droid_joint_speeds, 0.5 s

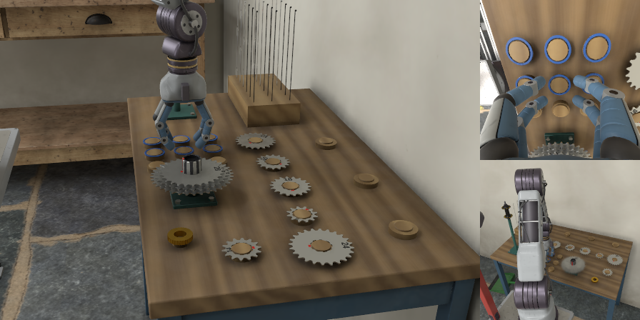R joints -24 34 120 1 26 25, 737 191 39, 0 0 -100, 100 -3 0, 43, tips 19 -30 147, 18 29 147, -18 29 147, -18 -29 147. Torso joints 320. Base. Camera 598 -937 519, 20 88 -42, 98 -22 1

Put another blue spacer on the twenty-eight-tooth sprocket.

[0.00, 0.09, 0.00, 0.00, -0.09, 0.00, 0.66, 0.000, 0.000, 0.000, 0.000, 0.000, 0.000, 0.000, 0.000, 0.000, 0.000, 0.000, 0.000, 0.000, 0.000, 0.000, 0.000]
